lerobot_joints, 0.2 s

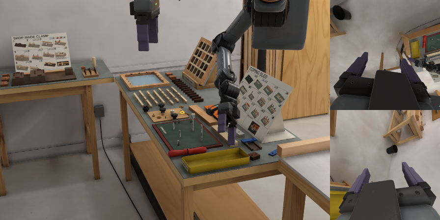R joints 39 26 -108 112 -7 -24 -34, 165 137 205, -4 80 -60, 33 58 75, 94. L joints 0 135 4 111 -74 43 119, 371 466 632, 0 0 -100, 0 -100 0, 94. Torso joints 781. Base. Camera 62 1597 883, 21 -91 -36, -98 -22 -2
{"right_j1.pos": 38.8, "right_j2.pos": 26.3, "right_j3.pos": -108.0, "right_j4.pos": 112.0, "right_j5.pos": -6.5, "right_j6.pos": -24.3, "right_j7.pos": -34.1, "right_grip.pos": 100, "left_j1.pos": 0.2, "left_j2.pos": 134.9, "left_j3.pos": 4.0, "left_j4.pos": 111.1, "left_j5.pos": -73.8, "left_j6.pos": 42.7, "left_j7.pos": 119.0, "left_grip.pos": 100, "t1.pos": 781.3, "forward.pos": 0.0, "left.pos": 0.0, "turn_left.pos": 0.0}

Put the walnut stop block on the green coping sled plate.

{"right_j1.pos": 31.7, "right_j2.pos": 28.1, "right_j3.pos": -105.5, "right_j4.pos": 114.8, "right_j5.pos": 4.6, "right_j6.pos": -37.7, "right_j7.pos": -27.2, "right_grip.pos": 100, "left_j1.pos": 0.2, "left_j2.pos": 135.0, "left_j3.pos": 4.0, "left_j4.pos": 111.0, "left_j5.pos": -73.9, "left_j6.pos": 42.8, "left_j7.pos": 118.9, "left_grip.pos": 100, "t1.pos": 780.5, "forward.pos": 0.0, "left.pos": 0.0, "turn_left.pos": 0.0}
